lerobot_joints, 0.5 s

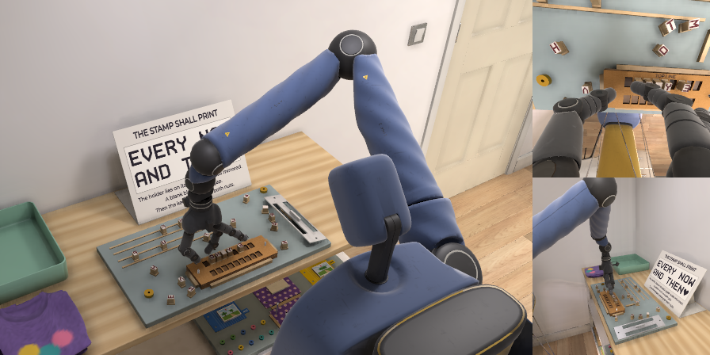R joints 125 10 -121 115 -56 22 -80, 626 57 92, -1 -2 -100, 3 -100 2, 73, tips 0 -20 177, 15 24 178, -15 126 155. Torso joints 550. Base. Camera -498 650 1310, 66 -46 -60, -54 -84 6
{"j1.pos": 125.2, "j2.pos": 10.5, "j3.pos": -120.8, "j4.pos": 115.3, "j5.pos": -56.1, "j6.pos": 22.3, "j7.pos": -79.9, "grip.pos": 48, "thumb_x.pos": 0.0, "thumb_y.pos": -20.0, "thumb_z.pos": 176.8, "index_x.pos": 15.2, "index_y.pos": 24.3, "index_z.pos": 178.1, "middle_x.pos": -15.2, "middle_y.pos": 126.3, "middle_z.pos": 155.5, "t1.pos": 549.7, "forward.pos": 0.0, "left.pos": 0.0, "turn_left.pos": 0.0}

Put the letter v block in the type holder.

{"j1.pos": 127.9, "j2.pos": 4.5, "j3.pos": -123.1, "j4.pos": 113.4, "j5.pos": -49.4, "j6.pos": 24.1, "j7.pos": -125.7, "grip.pos": 48, "thumb_x.pos": 0.0, "thumb_y.pos": -19.9, "thumb_z.pos": 176.8, "index_x.pos": 15.2, "index_y.pos": 24.2, "index_z.pos": 178.1, "middle_x.pos": -15.2, "middle_y.pos": 126.5, "middle_z.pos": 155.7, "t1.pos": 550.9, "forward.pos": -0.1, "left.pos": 0.0, "turn_left.pos": 0.0}
